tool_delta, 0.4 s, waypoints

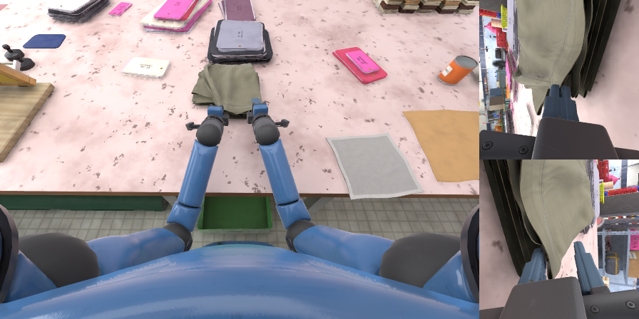R 63 581 582, -11 36 93, -4 -93 36, 40. L -78 583 561, 6 44 89, -3 90 -44, 2. Base. Head 0 60. Camera 651, 0 87 50, 100 0 0

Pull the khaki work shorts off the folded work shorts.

R494506513494500500500 L500500500500500500498 B500500500 E499500
